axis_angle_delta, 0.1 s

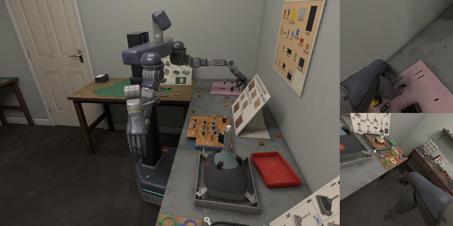R 201 -601 919, 0 0 -100, 50 -86 0, 96, tips 15 -12 123, 21 106 124, 4 106 125, -13 107 122, -28 104 102. L 524 594 790, 0 0 -100, -99 -11 0, 18, tips 15 -24 124, 15 -70 125, 6 -44 74, -10 -40 66, -22 -39 60. Base. Camera 607 -1210 1443, -36 81 -46, 93 37 -6

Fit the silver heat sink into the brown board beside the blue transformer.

left gripper: 1.3; thumb: 0.0 -0.4 0.0; index: 0.0 0.3 0.0; middle: 0.0 0.0 0.0; ring: 0.0 0.0 -0.1; little: 0.0 0.0 0.0
base: 0.0 0.0 0.0
